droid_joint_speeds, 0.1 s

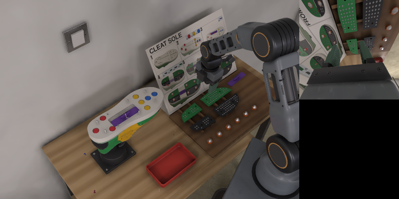R joints 34 31 108 0 41 -105, 424 -249 132, 0 -1 -100, -94 33 0, 53. Torso joints 516. Camera 141 633 1118, 34 -54 -77, -85 -52 -1

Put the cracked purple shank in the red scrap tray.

[-0.45, -0.47, 0.00, -0.06, 0.42, 0.49, 0.51, 0.000]
